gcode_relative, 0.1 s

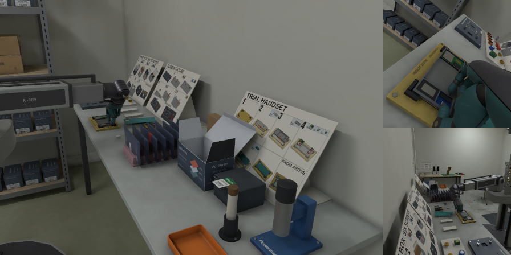R 486 420 821, -8 -1 -100, -32 95 2, 10, tips 17 27 104, 18 68 106, 6 36 86, -8 31 78, -18 32 70. Base. Camera 645 -1088 1345, 16 92 -35, 99 -16 2

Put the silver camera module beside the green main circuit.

G91 G1 X0.2 Y0.3 Z0.5 A0.0 B0.0 C0.0 S10.0
